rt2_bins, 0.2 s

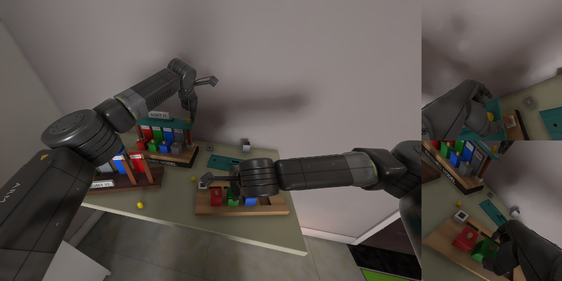R 415 -68 82, 0 0 -100, 100 4 0, 23, tips 15 20 124, 15 71 125, 7 45 63, -10 43 56, -22 41 51. L 702 95 221, 0 0 -100, -100 -4 0, 35, tips 15 -12 124, 15 -81 125, 6 -43 74, -10 -40 66, -22 -39 60. Base. Camera 121 2 501, 81 2 -58, 3 -100 0

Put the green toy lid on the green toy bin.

0 128 128 126 130 132 125 235 128 128 128 128 128 128 128 128 128 128 128 128 128 128 128 128 128 128 128 128 128 162 128 128 128 128 128 128 128 128 128 128 128 128 128 128 128 128 128 128
